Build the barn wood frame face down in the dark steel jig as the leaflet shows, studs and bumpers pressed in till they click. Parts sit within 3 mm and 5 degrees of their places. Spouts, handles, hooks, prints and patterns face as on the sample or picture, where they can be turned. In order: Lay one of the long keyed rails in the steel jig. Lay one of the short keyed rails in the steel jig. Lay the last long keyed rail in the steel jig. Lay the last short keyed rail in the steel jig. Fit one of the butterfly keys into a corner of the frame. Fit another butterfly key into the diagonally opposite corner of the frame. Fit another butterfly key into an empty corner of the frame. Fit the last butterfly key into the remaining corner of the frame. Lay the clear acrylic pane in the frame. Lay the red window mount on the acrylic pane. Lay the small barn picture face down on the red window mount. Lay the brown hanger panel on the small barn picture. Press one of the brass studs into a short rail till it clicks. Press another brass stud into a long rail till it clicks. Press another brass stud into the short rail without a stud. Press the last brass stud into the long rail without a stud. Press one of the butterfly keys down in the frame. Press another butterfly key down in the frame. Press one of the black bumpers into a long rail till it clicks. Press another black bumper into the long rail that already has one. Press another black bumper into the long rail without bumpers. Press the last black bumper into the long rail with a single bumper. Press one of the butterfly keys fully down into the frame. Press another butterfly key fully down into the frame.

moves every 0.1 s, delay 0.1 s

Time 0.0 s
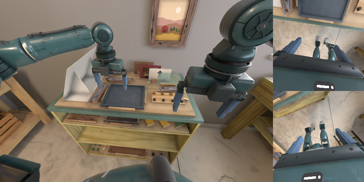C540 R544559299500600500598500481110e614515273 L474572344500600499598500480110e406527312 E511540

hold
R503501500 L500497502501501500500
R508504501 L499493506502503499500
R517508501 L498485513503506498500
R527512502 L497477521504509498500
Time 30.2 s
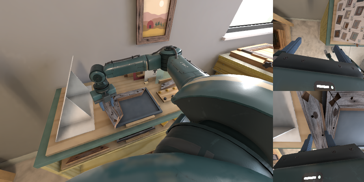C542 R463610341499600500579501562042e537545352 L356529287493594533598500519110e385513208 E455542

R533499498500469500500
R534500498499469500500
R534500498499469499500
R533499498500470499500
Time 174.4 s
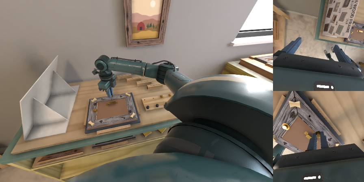C542 R460611365499600499529501596013e535561349 L356529287493594533598500519110e385513208 E455542

R500512499
R501509499
R501509500
R501511500
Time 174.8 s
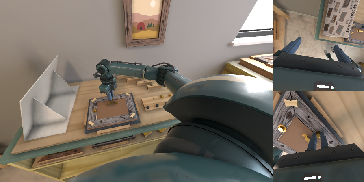C542 R460616364499600499529501596013e535563349 L356529287493594533598500519110e385513208 E455542

R502513499500500499500
R503519499
R504523499
R504525499
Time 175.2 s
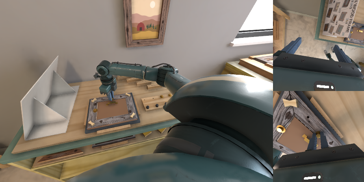C542 R460617365498600500529501596013e535564349 L356529287493594533598500519110e385513209 E455542

R504526499
hold
hold
R504522499
R503519499
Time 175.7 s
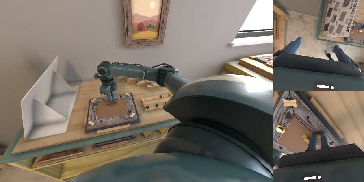C542 R459617366497600500529500596014e535564350 L356529287493594533598500519110e385513209 E455542

R502513500e499499500
R501507500
R501504500
R500501500500500499510
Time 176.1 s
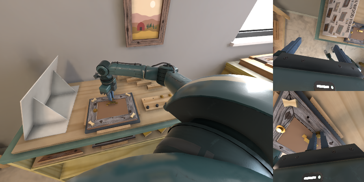C542 R460617365499600499529501596014e535563349 L356529287493594533598500519110e385513208 E455542

hold
hold
R500501499499500500500
hold
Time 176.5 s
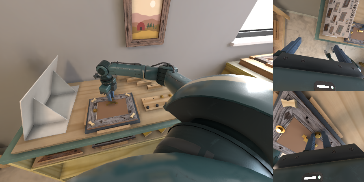C542 R460617365499600500529501596023e534563349 L356529287493594533598500519110e385513208 E455542

hold
R500495500
R502490500500500500503
R510485501
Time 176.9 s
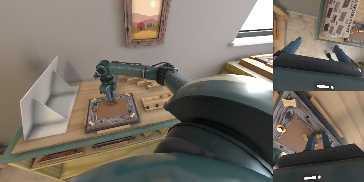C542 R460616364499600499529501596024e535563349 L356529287493594533598500519110e385513208 E455542

R522484503
R536489504
R546496505
R550500506
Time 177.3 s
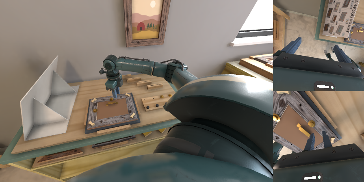C542 R472610366499600499529501596027e544560350 L356529287493594533598500519110e385513208 E455542

R550502505
R551503505
R550503505
R550502505
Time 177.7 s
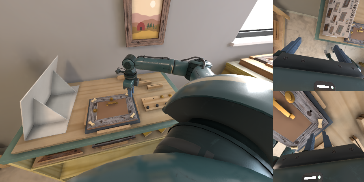C542 R494611368499600499530501596027e565555346 L356529287493594533598500519110e385513208 E455542

R550502506
R549502505
R550502505
R551502505
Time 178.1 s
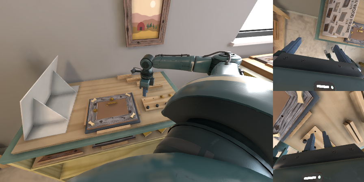C542 R516612371499600499530501595027e582546339 L356529287493594533598500519110e385513208 E455542

R549502505
R543502505
R536502504
R525501503
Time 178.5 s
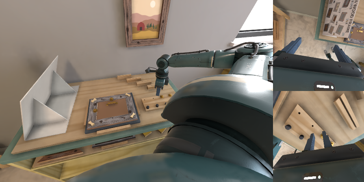C542 R536613373498600499530501595027e593535330 L356529287493594533598500519110e385513208 E455542

R515501502500499500500
R507501501
R502500500
hold
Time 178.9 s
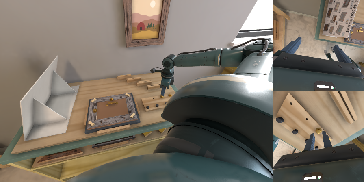C542 R542614374498600500529501596027e595532327 L356529287493594533598500519110e385513208 E455542

hold
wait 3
R499504500
R499509500
R500513500
